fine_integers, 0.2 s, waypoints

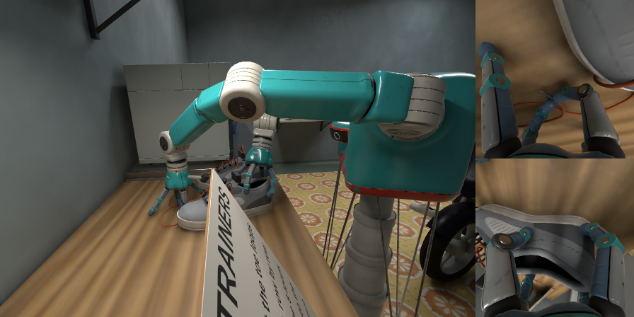R 372 196 62, 8 41 -91, -99 13 -3, 84, tips 0 -50 123, 56 0 123, 0 47 123, -56 0 123. L 596 247 -1, 1 1 -100, -77 64 0, 1, tips 0 7 111, 94 0 110, 0 -8 111, -93 0 112. Base. Camera 207 803 364, 31 -90 -30, -95 -32 -3
37174,19564,6186,-18380,20781,3733,8360,0,-4972,12305,5628,0,12312,0,4728,12302,-5571,0,12348,59600,24740,-90,-13238,28375,88,118,0,651,11100,9426,0,11032,0,-807,11110,-9262,0,11170,0,0,0

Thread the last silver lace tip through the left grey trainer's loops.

37211,19598,6121,-18381,20817,3835,6895,0,-1920,11614,534,0,11107,400,228,10702,-971,0,11347,59547,24769,-384,-13235,28396,153,0,0,350,10886,9577,0,10882,0,-211,10750,-9512,0,10969,19,-1,1
